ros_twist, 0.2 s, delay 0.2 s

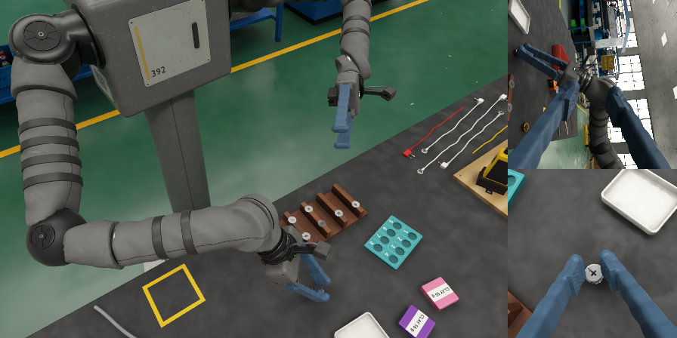R 643 -18 879, 45 39 -80, 65 -76 0, 18. L 470 178 1069, 60 -80 -3, -20 -18 96, 33. Camera 798 -317 1600, -52 41 -75, 61 79 0

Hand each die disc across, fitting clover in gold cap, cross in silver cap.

right_twist: {linear: {x: -0.001, y: 0.001, z: 0.035}, angular: {x: 0.00, y: 0.00, z: 0.00}}
right_gripper: {position: 0.036}
left_twist: {linear: {x: 0.000, y: 0.000, z: 0.000}, angular: {x: 0.00, y: 0.00, z: 0.00}}
left_gripper: {position: 0.033}
